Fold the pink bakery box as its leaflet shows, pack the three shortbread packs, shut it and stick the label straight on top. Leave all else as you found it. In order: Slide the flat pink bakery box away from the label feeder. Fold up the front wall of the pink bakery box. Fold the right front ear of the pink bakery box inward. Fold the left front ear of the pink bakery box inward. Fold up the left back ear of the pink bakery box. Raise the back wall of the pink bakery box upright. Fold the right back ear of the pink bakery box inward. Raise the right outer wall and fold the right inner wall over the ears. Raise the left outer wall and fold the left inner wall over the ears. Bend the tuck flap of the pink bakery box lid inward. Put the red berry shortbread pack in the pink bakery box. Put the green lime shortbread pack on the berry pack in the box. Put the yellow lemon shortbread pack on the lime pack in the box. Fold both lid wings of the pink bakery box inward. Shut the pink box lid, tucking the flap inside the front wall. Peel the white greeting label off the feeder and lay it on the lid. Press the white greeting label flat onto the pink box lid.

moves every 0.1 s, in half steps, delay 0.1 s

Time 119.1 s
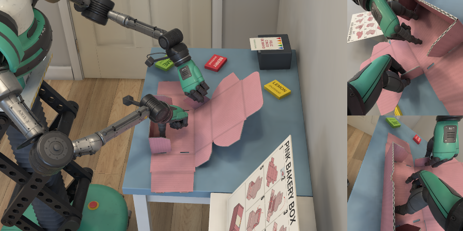C542 R481805563500600500549500587051t515503625i514592626m506544573r490540565l479540559e411745484 L506794590553584512493490599000t515462623i517450625m506455565r491459558l478459552e421751664

L501496498499500502500
Lm500499499r500498499
L500498497
L497502497500498500500
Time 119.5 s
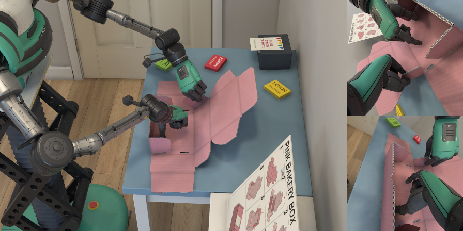C542 R481805563500600500548500587051t515503625i514592626m506544573r490540565l479540559e411745484 L506794590553584512493490599000t515462624i517450625m506455562r490458556l478459551e420751665

L494506498500496497500
L489512498501496496500
L486516498500494494500
L479522497500492494500
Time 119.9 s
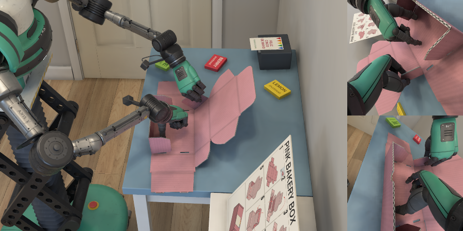C542 R481805563500600500549500587051t515503625i514592626m506544573r490540565l479540559e411745484 L505795589557581513489491599000t514462623i517450625m506455562r490457556l478459551e418752665

L473526498498490496500
L467528498497488495500t508473487
R495540490 L463530500494486495500
L462534501492486493500t509473488
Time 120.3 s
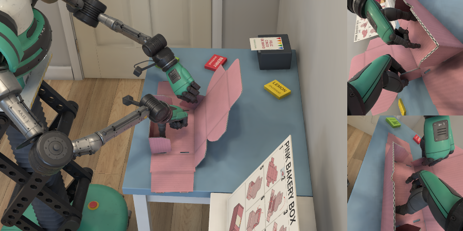C542 R481805563501600500549500587051t515503625i514592626m506544573r490540565l479540559e411745484 L500795589561577515481496598000t509462623i517451625m506455562r490457556l478459551e411756667

L465538501491490495500
L479534500494494498500
hold
hold
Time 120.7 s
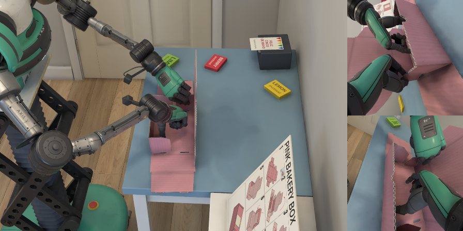C542 R481805563501600500549500587050t515503625i513593626m506544573r490540565l479540559e411745484 L495797589565575514476503597000t509462623i517451625m506455562r490457556l478459551e404759668

hold
R494494492
R494448489 L503526500
R499400489499500502500t501497499i502500500m500500501r500500501l500499501
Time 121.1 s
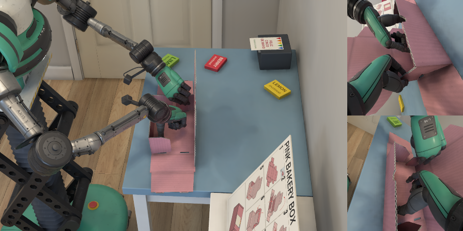C542 R480802562499600498549502587054t515500625i514595626m506544573r490540565l479540559e411744482 L496797589565575514475503597000t509462623i517451624m506455562r490457556l478459551e404759668

R501384477
R498414451501500498500t500499500
R500452423503498500500 L499526502
R499480388508498499500
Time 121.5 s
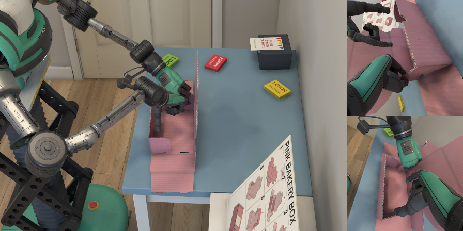C542 R479784553500600499548501588057t515498624i515595625m506544574r490540566l479539560e409737474 L496797589565575514475503597000t509462623i517451624m506455562r490457556l478459551e404759668

R500488368513496498500
R500494368514496496500
R500496389513496498500
R501500435
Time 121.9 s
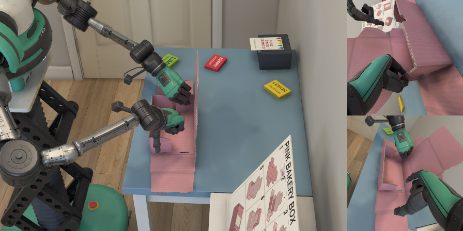C542 R479782529503600508546492588057t515498625i515595625m506544574r490540566l479539560e396731463 L496797589565575515475502597000t509462623i517451624m506455562r490457556l478459551e404759668

R504502474
R504502498500500500500
hold
hold
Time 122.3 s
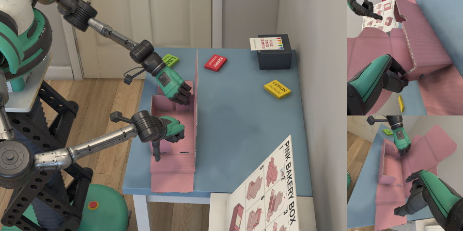C542 R479782526503600509546490588056t515498625i515595625m506544574r490540566l479539560e395730462 L496797589565575514475503597000t509462623i517451624m506455562r490457556l478459551e404759668

hold
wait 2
Rt511506500i505498502m499498497r500499496l500500496
Rt512516501i505502501m499499495
Rt510518502i504504500m499499495r500499496
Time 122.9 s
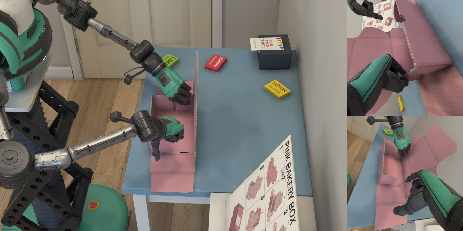C542 R479782526503600509546491588050t523504625i519595626m506543571r490539563l479539557e395730462 L496797589565575514475503597000t509462623i517451624m506455562r490457556l478459551e404759668

Rt507520500i502508499m500499495r500499497l501499498
Rt505524496r500499497
Rt504524495i501505499m500498496r500499497
Rt502523493i501505498
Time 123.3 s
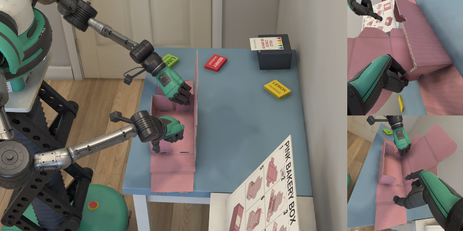C542 R479782526503600509546491588025t531533623i521604625m505541566r490538560l479538555e395730462 L496797589565575514475503597000t509462623i517451624m506455562r490457556l478459551e404759668

Rt501522491i500505498
Rt500521489
Rt500520487
Rt500518486
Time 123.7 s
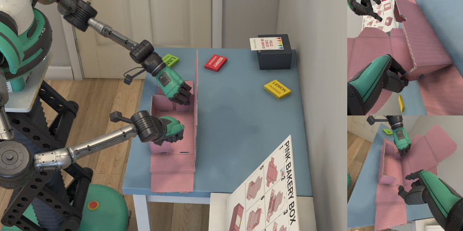C542 R479782526503600509546491588000t531559611i521605624m505540564r491538559l479538555e395730462 L496797589565575514475503597000t509462623i517451624m506455562r490457556l478459551e404759668

Rt500516486
Rt500514487
R510510482503498500500t500512490
R525522453508496497500t500508493
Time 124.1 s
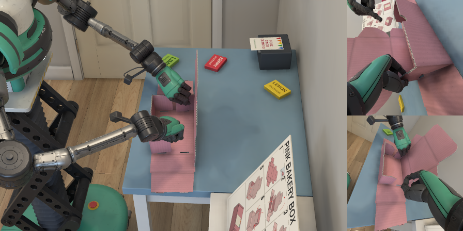C542 R480782525503599509545490589000t532578595i521606624m505540564r490538559l479538555e395731462 L496797589565575514475503597000t509462623i517451624m506455562r490457556l478459551e404759668

R539536428512494495500t500504495
R548544420517490493500
R552550431518486492500
R552554449518480492500t500501498
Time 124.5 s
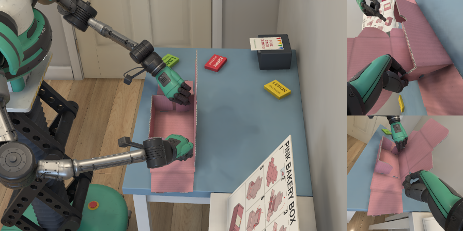C542 R488790511507598521539478590000t532581591i521606624m505540564r490538559l479538555e398735466 L496797589565575514475502597000t509462623i517451624m506455562r490457556l478459551e404759668

R551558465518476492500
R553552485518478492500t500501497
R553544506514484493500
R547530535510492495500
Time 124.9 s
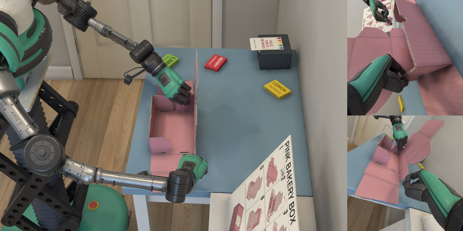C542 R498800509508594534524465590000t532581591i521606624m505540564r490538559l479538555e414739482 L496797589565575515475502597000t509462623i517451624m506455562r490457556l478459551e404759668

R535518557507496498500
R509510548500504503500t499501497
R482500524492512503500e442518450
R458498503489518504500e413516423
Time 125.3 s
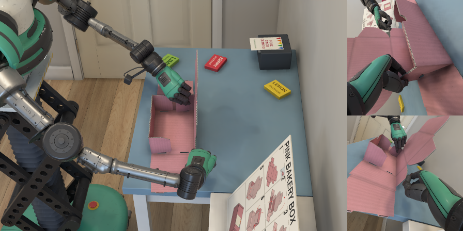C542 R500802518508593535526464590000t531581590i521606624m505540564r490538559l479538555e415741484 L496797589565575514476503597000t509462623i517451624m506455562r490457556l478459551e404759668

R449496501489518504500i501504499e415504427
R448494508486524507500i502504499
R446488522478536513500i503504498
R443484538473548516500i503504499
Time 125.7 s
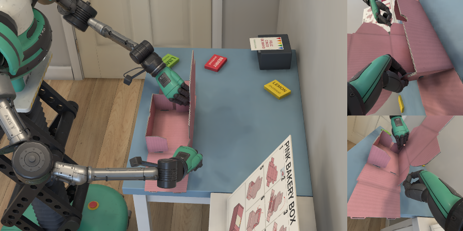C542 R490800518509597522543476587000t531581589i521609623m505540564r490538559l479538555e399740470 L496797589564575514476502597000t509462623i517452624m506455562r490457556l478459551e404759668

R446484551476552516500i503504498
R452486559481552516500e473478474 L502524504
R464486569487556515500t500501499i501500500e483520504
R475488584490562515500i499496502e497556534 L503524503
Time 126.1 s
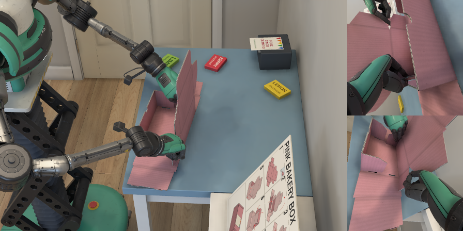C542 R479797528503600505574494567000t531582587i523612621m505540564r490538559l479538555e392735463 L496798589564575515475502597000t508463623i518453624m506455562r490457556l478459551e404759668

R496494597493568508500t500500499i498496502m500500499 L500524500
R515506605497568497500t501498500i498496502 Lt512468487i505522487
R530514594499554492500t501497501
R536512568498532490500i503499501 L494522492
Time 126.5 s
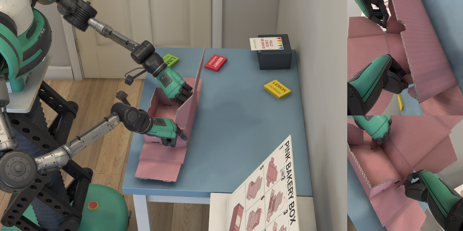C542 R480797543506600505596493526000t531581585i511602624m505540563r490538559l479538555e392749475 L497798590564575516475501597000t504470624i518456622m506455562r490457556l478459551e404759668

R533504544497512495500t500500501 L494522492
R519500530498498499500t499502500i508508498
R493484520500492503500
R460460510499490507500t500502500
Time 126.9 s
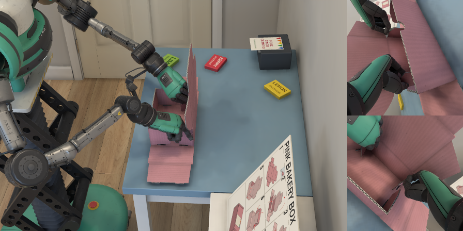C542 R483797546509600503598490517000t531581586i511601625m505540563r490538559l479538555e394753480 L497798591565575516474501597001t504471625i518456623m506455562r490457556l478459551e404759668

R444436497497478513500
R450424481493460520500t500501500i504505499
R470436480495456522500i504505499
R489464488498470514500r499500500
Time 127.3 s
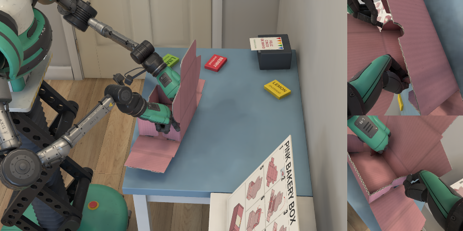C542 R473784543499600500594501535000t531582586i512603624m505540563r490538559l479538555e394745471 L496798590564575515475502597000t505470624i518458622m506455562r490457556l478459551e404759668

L498522496
R503496503t500500501 L498524499
Rr499500499
hold
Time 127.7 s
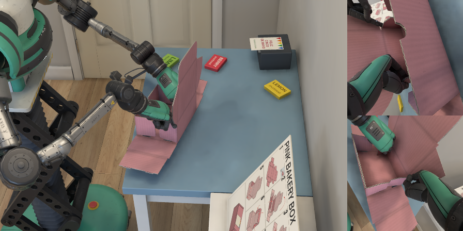C542 R472783543496600500592503539000t531582587i512603624m505540563r490538559l479538555e395743470 L496798589564575515475502597000t505470624i518459621m506455562r490457556l478459551e404759667

Rr500499499
hold
Rr501500499 L500522497503502505500
L500522497506504505500
Rr501501500 L503524497506504505500
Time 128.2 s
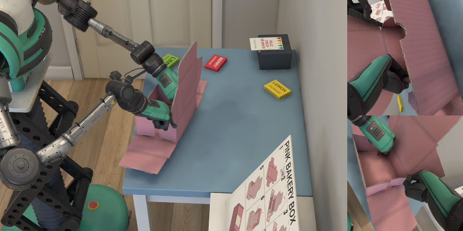C542 R472783543496600500592503539000t531582587i512603624m505540563r490537558l479538555e395743470 L496798589564575515475501597000t506470625i518459621m506455562r490457556l478459551e405759667

hold
Ri502502500r500500501 L503522497505502504500
L501524498
Rr499500500
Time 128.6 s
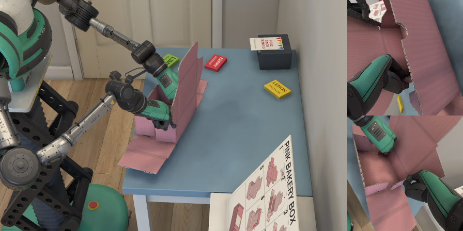C542 R472782543496600500592503540000t531582587i512602625m505540563r491538559l479538555e395743470 L496798589564575517477499597000t506470625i518459621m506455562r490457556l478459551e406759667

hold
Rr499500500
hold
Rr499500500
hold
R504504498
R501510496
R498514490r500501500
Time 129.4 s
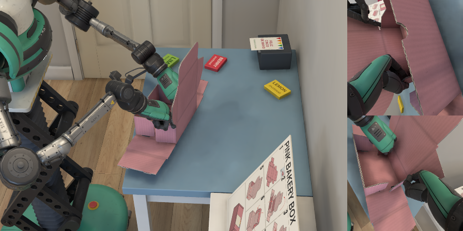C542 R472783542496600500592503540000t531582587i512601625m505540563r490538559l479538555e394743470 L496798589564575517477498597000t506470625i518459621m506455562r490457556l478459551e406759667

R498518487 L503524500502502504500
R496518486
R493520483499500502500r500499500
R490520484
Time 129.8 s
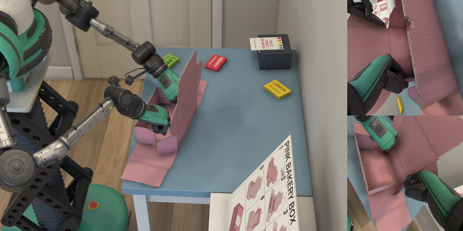C542 R471786540496600500592503540000t531582587i514604624m505540563r490538559l479538555e391742468 L496799589564575516477498597000t505468624i518459621m506455562r490457556l478459551e406759667

R489520482 L503524503
R484522481501494498500
R479522479505486491500
R476528476509478487500
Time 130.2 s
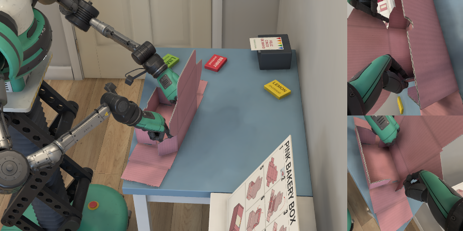C542 R468790537498600501591501542000t531582587i514607623m505540563r490537559l479538555e386740464 L496799589564575516477499597000t506467624i518458621m506455562r490457556l478459551e406759667

R474530475510474485500 L503522503
R480526480508478488500i501496502 L503524503
R489520488504488495500
Ri501493503
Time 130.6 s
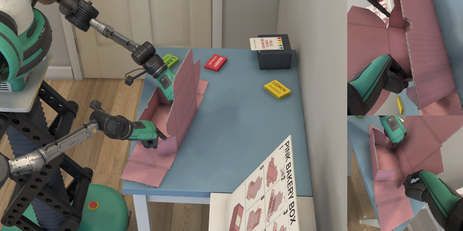C542 R463793533509599508582488555000t531582587i514611621m505540563r490537559l479538555e378733459 L496799589564575516477499597000t505467624i518458622m506455562r490457556l478459551e406759667

hold
L503526503
R503508497
R504502493
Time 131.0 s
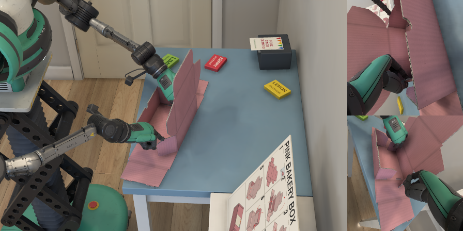C542 R463793533510599509582487556000t531582587i514610622m505540563r490537559l479538555e378733459 L496799589564575516477499597000t505467624i518458622m506455562r490457556l478459551e406759667

R505496488
R508496478i501498501
R514500472500500500500
R520512470501500498500
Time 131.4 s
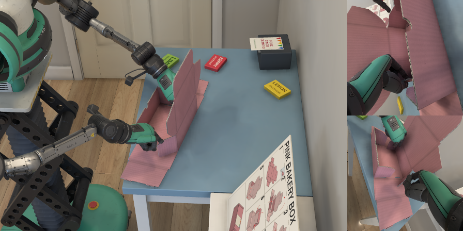C542 R464792530509599508582488556000t531582587i515606623m505540563r490537559l479538555e378730457 L496799589564575516477499597000t505467624i518458622m506455562r490457556l478459551e406759667

R524524476503502497500i500501500
R519526490503504497500
R506522508501506498500
R490510533498512506500
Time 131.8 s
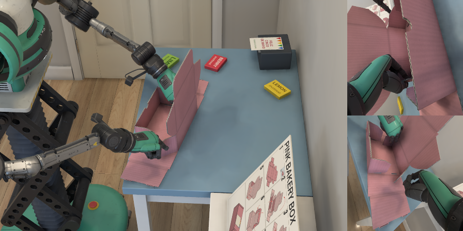C542 R467797528511599509583486554000t531582587i515606623m505540563r490537559l479538555e378732458 L496799588564575516477499597000t505467624i518458621m506455562r490457556l478459551e406759667

R480500551494520510500
R483494562494526513500
R493490563494528513500
R506492563494530513500
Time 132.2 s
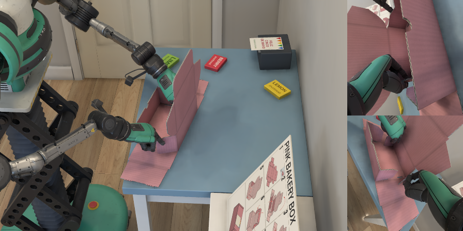C542 R463796538504600504592495540000t531582587i514606624m505540563r490537559l479538555e380743465 L496799589564575516477499597000t505467624i518458622m506455562r490457556l478459551e406759667

R517494563495532509500
R527498560499534502500
R535504554500534494500
R544508541500528487500e525538556
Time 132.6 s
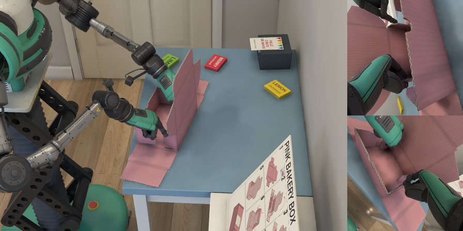C542 R466795550502600502598498517000t531582588i514604624m505540563r490537559l479538555e386755479 L496799588564575516477499597000t505467624i518458622m506455562r490457556l478459551e406759667

R549510529502522486500
R536508513502512489500
hold
R506502500
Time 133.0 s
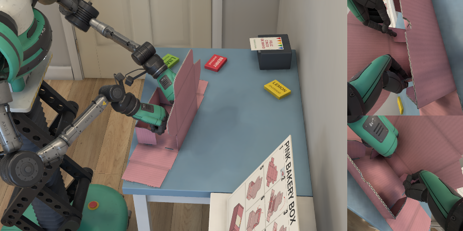C542 R473796554509600503599490507000t531582588i514604624m505540563r490537559l479538555e389759485 L496799588564575516477499597000t505467624i518458622m506455562r490457556l478459551e406759667

hold
hold
R518502494500496500500
R530502489500494500500
R538502483500490500500
